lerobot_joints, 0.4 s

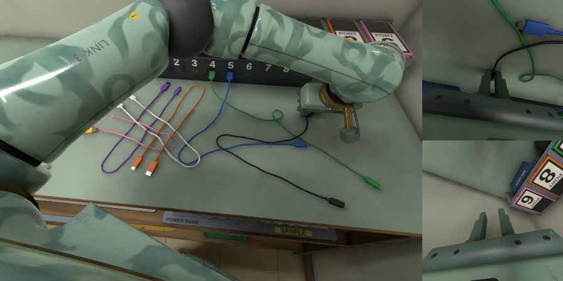R joints 135 23 -110 59 140 -112 103, 669 -230 1071, 21 -14 -97, 56 83 0, 26. L joints 107 -5 -105 71 102 -96 130, 598 -49 835, 38 14 -91, -35 94 0, 10. Torso joints 204. Base. Head 26 57. Camera 191 30 1222, 49 23 -84, 43 -90 0
{"right_j1.pos": 134.6, "right_j2.pos": 22.5, "right_j3.pos": -110.1, "right_j4.pos": 59.4, "right_j5.pos": 140.3, "right_j6.pos": -112.0, "right_j7.pos": 103.5, "right_grip.pos": 23, "left_j1.pos": 107.3, "left_j2.pos": -5.0, "left_j3.pos": -104.5, "left_j4.pos": 71.3, "left_j5.pos": 102.4, "left_j6.pos": -96.2, "left_j7.pos": 129.9, "left_grip.pos": 9, "t1.pos": 203.7, "forward.pos": 0.0, "left.pos": 0.0, "turn_left.pos": 0.0, "pan.pos": 25.7, "tilt.pos": 57.3}

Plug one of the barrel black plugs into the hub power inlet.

{"right_j1.pos": 134.6, "right_j2.pos": 22.5, "right_j3.pos": -110.1, "right_j4.pos": 59.3, "right_j5.pos": 140.3, "right_j6.pos": -112.0, "right_j7.pos": 103.4, "right_grip.pos": 23, "left_j1.pos": 110.4, "left_j2.pos": -4.2, "left_j3.pos": -101.7, "left_j4.pos": 70.3, "left_j5.pos": 107.7, "left_j6.pos": -99.4, "left_j7.pos": 127.6, "left_grip.pos": 5, "t1.pos": 203.7, "forward.pos": -0.2, "left.pos": 0.0, "turn_left.pos": 0.0, "pan.pos": 25.7, "tilt.pos": 57.3}
